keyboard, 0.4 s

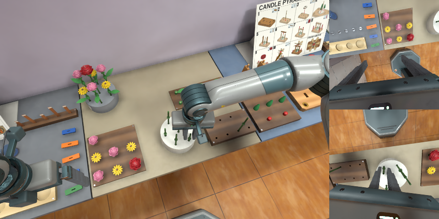R 77 688 265, 2 100 1, -100 2 -3, 22. L -295 548 61, 0 100 0, 96 0 29, 128. Base. Camera 793, -2 88 48, 100 2 0

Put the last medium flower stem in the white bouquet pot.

R> d1 r9 s1
